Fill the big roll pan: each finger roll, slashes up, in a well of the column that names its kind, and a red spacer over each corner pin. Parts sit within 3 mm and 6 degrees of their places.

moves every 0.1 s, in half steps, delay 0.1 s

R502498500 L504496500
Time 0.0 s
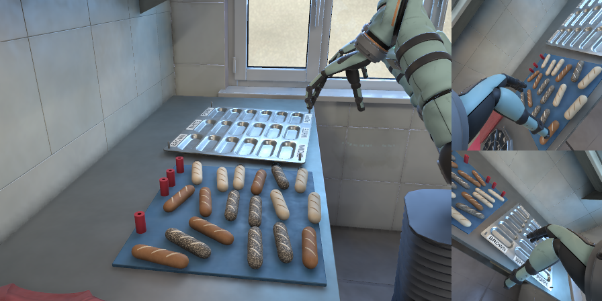C523 R589558538500600500405500532081t513490603i518589604m503590605e637542595 L554553441500600500595500468081t513510603i518411604m503410605e589557378

hold
R502500496498500498500 L502496500
R505506492492500495500e496506502
R505512486489498493500e496508504
R504516480483498490500e494508503
R507522470477498486500e492510503
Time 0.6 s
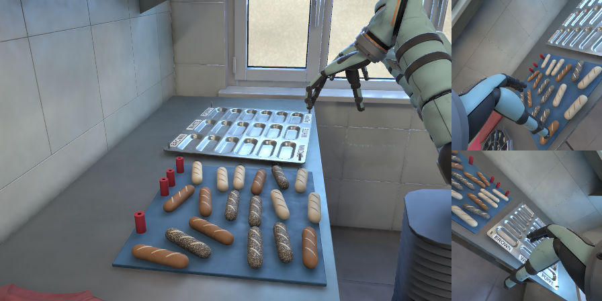C523 R590561536505600494405506531081t513490603i518589604m503590605e637543596 L553553441500600500595500468081t513510603i518411604m503410605e589557378

R511526463472500481500e491512505
R514528455466502477500e489514505
R519524448458506472500e489514505
R524522440451510465500e489516507
R528514434444514459500e489518507
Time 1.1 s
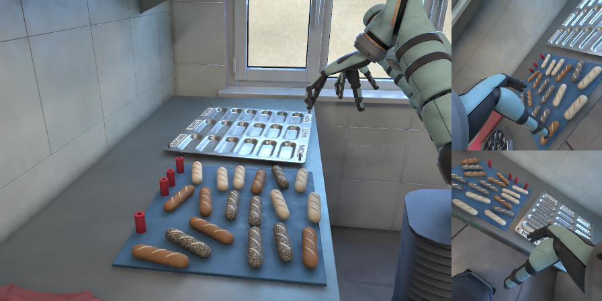C523 R594568522525589462411536526081t513490603i518589604m503590605e635545596 L553553441500600500595500468081t513510603i518411604m503410605e589557378

R531502429438522450500e487522509
R529488426435528440500e485522507
R523472428432536429500e487522507
R512456433431544419500e489524509
R497442442432550409500e487526509
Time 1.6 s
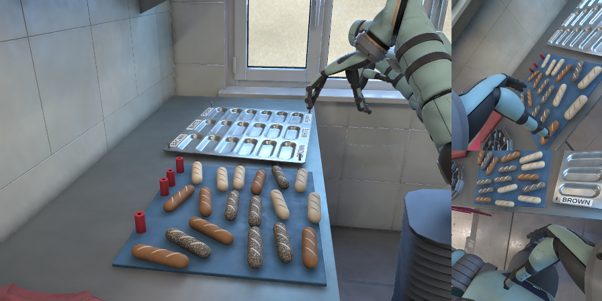C523 R601564501542531415452587508081t513490603i518589604m503590605e632549598 L553554441500600500595500468081t513510603i518411604m503410605e589557378

R474436453433556397500e487526509
R449434469436558386500e487526509
R423440487439560378500e487526507
R395450502441564374500e486524505
R370462518442566372500e484516499
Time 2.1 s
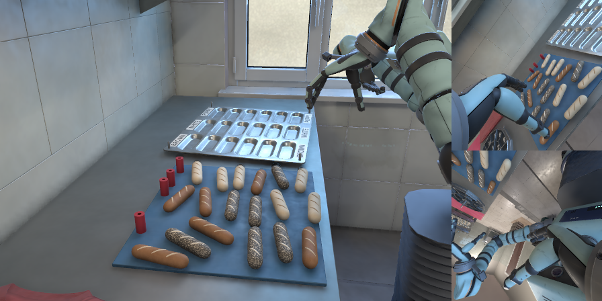C523 R585546491478459412540579453081t513490603i518589604m503590605e629555600 L554554441500600500595500468081t513510603i518411604m503410605e589557378

R357476531441570374500
R355500545443570374500
R366524556443570376500
R390550560445568380500
R416572562450568387500e481498484
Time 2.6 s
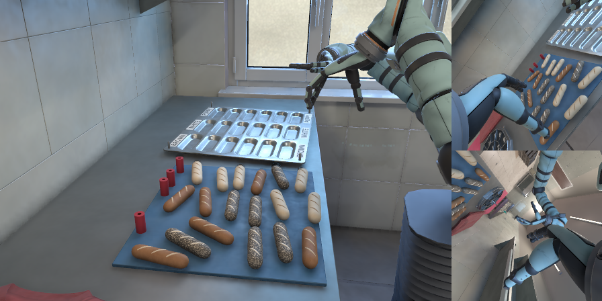C523 R545548504405505469530482406081t513490603i518589604m503590605e625555597 L553553441500600500595500468081t513510603i518411604m503410605e589557378

R442584561454566393500e479502484
R467588555459562402500e481500484
R488586547464558410500e484496482
R506578539471556419500e486494483
R521570532477552428500e485498485
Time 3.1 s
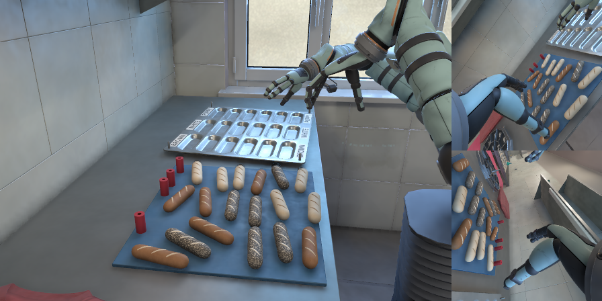C523 R534574520441580500443458429081t513490603i518589604m503590605e621554593 L553554441500600500595500468081t513510603i518411604m503410605e589557378

R528556525482546438500e487496485
R530546521487538447500e487496485
R531536517492530457500e489500489
R527524513495526465500e489500489
R521516508496520474500e491504493
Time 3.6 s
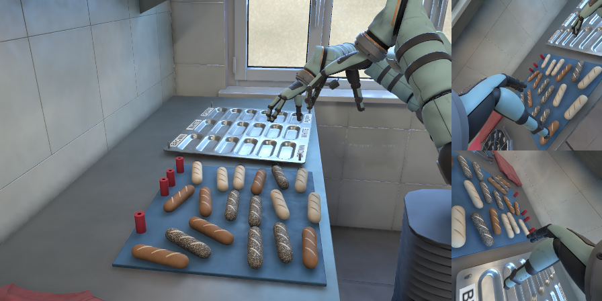C523 R543589525489599501408490462081t513490603i518589604m503590605e619553590 L553553441500600500595500468081t513510603i518411604m503410605e589557378

R516508503497512484500
R510504503499506492500
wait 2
R502496500
hold
R504496500
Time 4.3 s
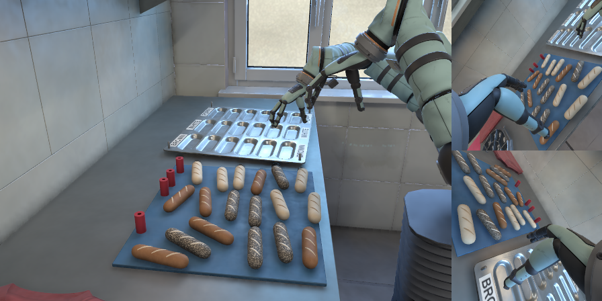C523 R546591526500600500405500470081t513490603i518589604m503590605e618552589 L553553441500600500595500468081t513510603i518411604m503410605e589557378

R504494500
hold
hold
hold
B500501500
R504496502 B501507498
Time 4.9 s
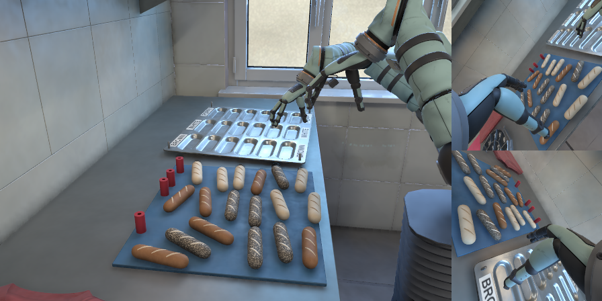C523 R546591526500600500405500470081t513490603i518589604m503590605e618552589 L553553441500600500595500468081t513510603i518411604m503410605e589557378

B503516494
B506526490
B507534488
B509542485
B510549483
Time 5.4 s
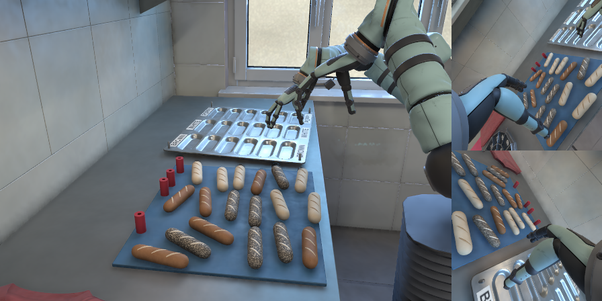C523 R541591520500600500404500473081t513490603i518589604m503590605e616552582 L546553434500600500594500465081t513510603i518411604m503410605e581557371

B512555480
B513560479
B514563478
R500498498 B514565477
B514566476
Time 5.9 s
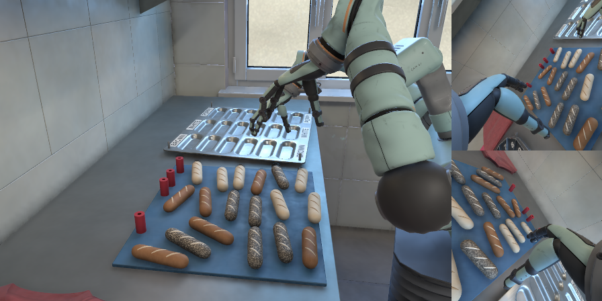C523 R528591503500600500402500480081t513490603i518589604m503590605e607552560 L526553417500600500591500458081t513510603i518411604m503410605e557557353

B514566476
B514564477
B513561479
B512556480
B510550482
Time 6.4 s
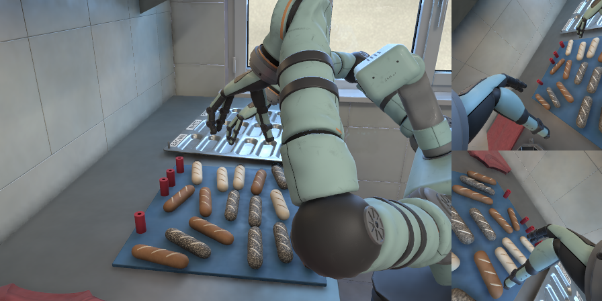C523 R511591487500600500401500489081t513490603i518589604m503590605e596552536 L502554401500600500587500450081t513510603i518411604m503410605e528557334

B509543485
B507535488
B506527490
B504518493
B502509497
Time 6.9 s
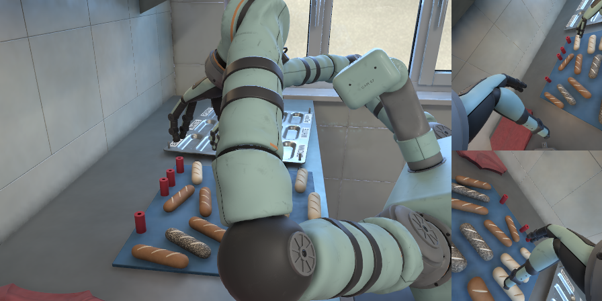C523 R502591478500600500400500494081t513490603i518589604m503590605e588552522 L488554393500600500584500446081t513510603i518411604m503410605e508557324

hold
hold
hold
hold
hold
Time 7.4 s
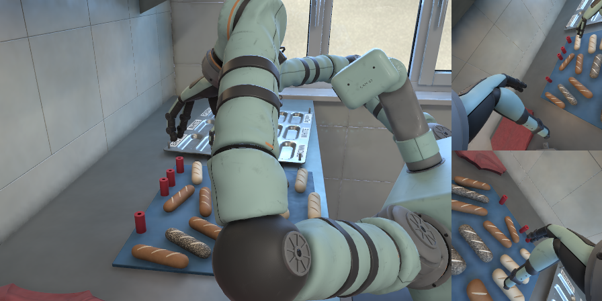C523 R502591478500600500400500494081t513490603i518589604m503590605e587552520 L488553393500600500584500446081t513510603i518411604m503410605e506557323

R502498500 L502498500
Le500496498
R504500500 Le505490492
Re498492498 L504498500e509484489
R502500500e498490496 Le511480487
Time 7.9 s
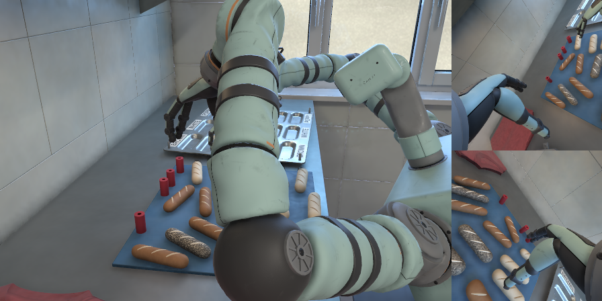C523 R501591478500600500400500494081t513490603i518589604m503590605e587551520 L487554393500600500584500446081t513510603i518411604m503410605e507556322

Re499484494 Le514474483
Re501482494 Le518468482
R504500500e501480492 Le520464480
Re499478492 Le520462480
R502500500e499476490 Le522456480
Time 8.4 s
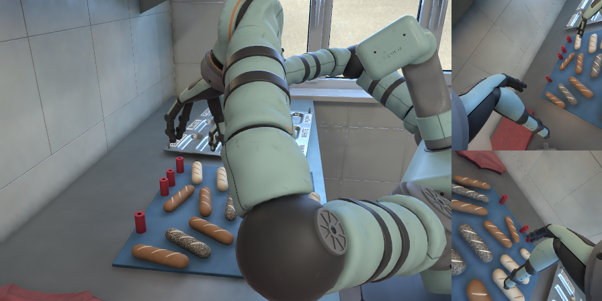C523 R501591478500600500400500494081t513490603i518589604m503590605e588545519 L487554393500600500584500446081t513510603i518411604m503410605e512549317

Re499478490 Le520454482
Re499476488 Le520452484
Re499476488 Le519450486
Re499480488 L504498500e515452487
Re499478486 Le513452489
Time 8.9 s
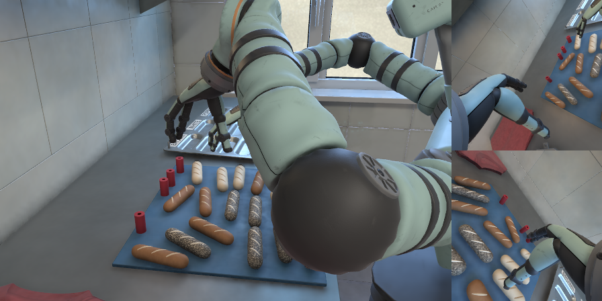C523 R501591478500600500400500494081t513490603i518589604m503590605e589537516 L487554393500600500584500446081t513510603i518411604m503410605e519536311

R504498500e499476484 Le513448491
Re499478484 L504496500e513446493
Re497482486 Le510452497
R502498500e497486486 Le506460499
Re499488488 Le502464500
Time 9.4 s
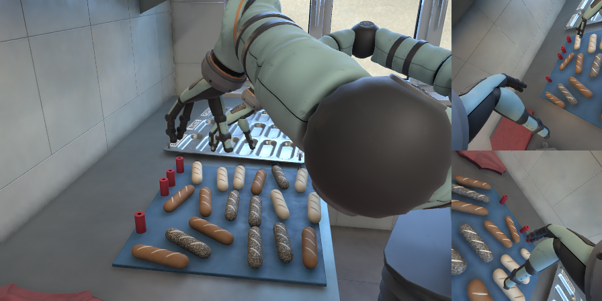C523 R502591478500600500400500494081t513490603i518589604m503590605e590530512 L488554393500600500584500446081t513510603i518411604m503410605e523522308

R502494500e499488488 L502494500e502466500
Re499492490 Le502472500
Re499494492 Le500478502
R504494500
Re498498496 L502494500e498490504
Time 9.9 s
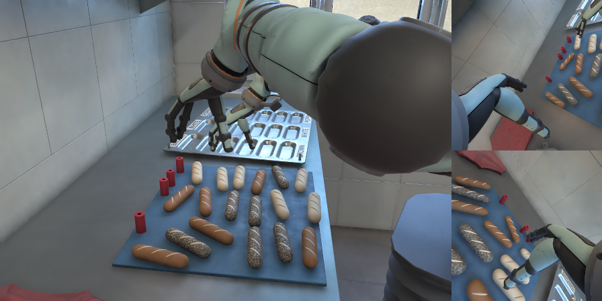C523 R502591478500600500400500494081t513490603i518589604m503590605e590526509 L488554393500600500584500446081t513510603i518411604m503410605e524514307

hold
R502492500
L506496501
hold
hold
R508496497t500501500i500499500m500499500 L500494504500506500500t500499500i500501500m500501500
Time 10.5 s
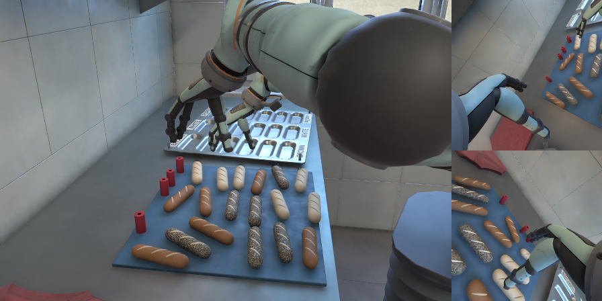C523 R501591478500600500400500494081t513490603i518589604m503590605e590526508 L488554393500600500584500446081t513510603i518411604m503410605e524513307

R515496493t500506501i500494501m500493500 L493494505500514500500t500494501i500506501m500507500
R521494488t500511501i500489501m500488500 L489496509500524502500t500489501i500511501m500512500
R526494484t500515501i500486501m500488500 L485496513500530502500t500485501i500514501m500512500
R526496484t500513500i500488500m500488500 L483494512500532500500t500487500i500512500m500512500
R526496482t500511500i500489500m500488500 L483496514502534500500t500489500i500511500m500512500
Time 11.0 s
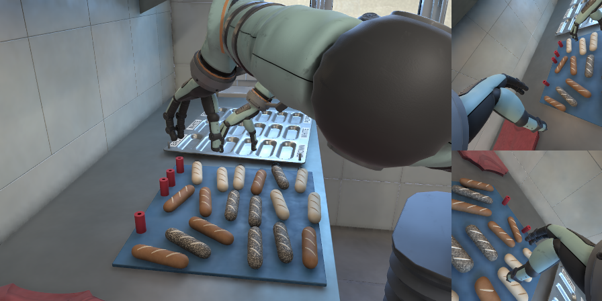C523 R505591475500600500400500494066t513500605i518578606m503579605e592524510 L485554395500600500574500433066t513500605i518422606m503421605e524513308

R528496482t500502500i500499500m500498500 L483508514502534500500t500497500i500501500m500502500
R528496482t500507500i500496500m500497500 L483520514500532502500t500493500i500504500m500503500
R528496484t500504500i500496500m500496500 L483536512500532502500t500496500i500504500m500504500
R528496484t500502500i500498500m500498500 L485550513500534500500t500497500i500502500m500502500
R528496482t500506499i500495499m500496499 L485554515500534500500i500501500m500502500
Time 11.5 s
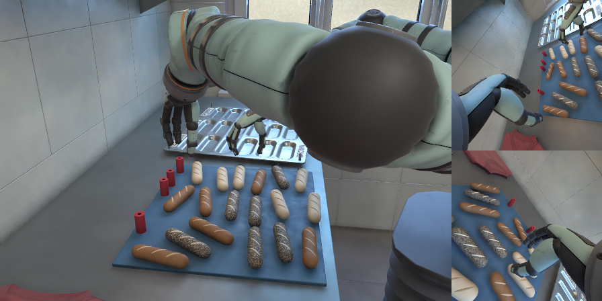C523 R512591471500600500400500494044t513512605i518568606m503569605e594523511 L479559399500600500549500413044t513488605i518432606m504431605e520515311

R528496482500498500500t500501500i500499500m500499500 L483554514500532502500t500498500i500502500
R528498482t500504500i500496500m500498500 L483556512500532502500t500494499i500505499m500503499e475518528
R528498482t500498500i500501500 L483556512502532502500t500499500i500501500m500501500
R528496484 L483554514502534500500t500502500i500499500m500501500
R526496484t500498500 L483554514500534500500
